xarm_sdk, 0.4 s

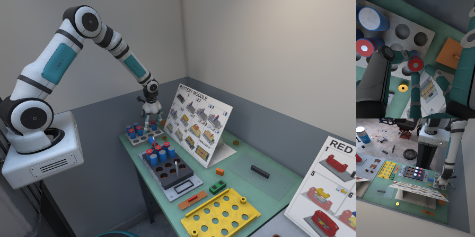R 546 267 79, -1 23 -97, 88 -46 -12, 36, tips 0 -26 146, 113 -37 129, 16 22 147, -15 21 147, -110 -36 132. Base. Camera 234 -721 656, 38 78 -49, 87 -48 -10
arm.set_servo_cartesian([546.2, 267.1, 79.1, -173.2, -11.4, 60.8])
arm.set_gripper_position(196)
arm.move_thumb(0.0, -25.9, 146.4)
arm.move_index(112.9, -36.6, 129.1)
arm.move_middle(15.6, 21.7, 146.6)
arm.move_ring(-15.3, 21.1, 146.7)
arm.move_little(-109.9, -35.6, 132.0)
base.move(0.0, 0.0, 0.0)

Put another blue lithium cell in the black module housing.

arm.set_servo_cartesian([546.0, 267.6, 70.9, -173.2, -11.5, 60.9])
arm.set_gripper_position(79)
arm.move_thumb(0.0, -20.9, 145.7)
arm.move_index(113.1, -36.6, 129.4)
arm.move_middle(11.2, 15.6, 145.9)
arm.move_ring(-11.6, 16.1, 146.8)
arm.move_little(-112.9, -36.4, 128.9)
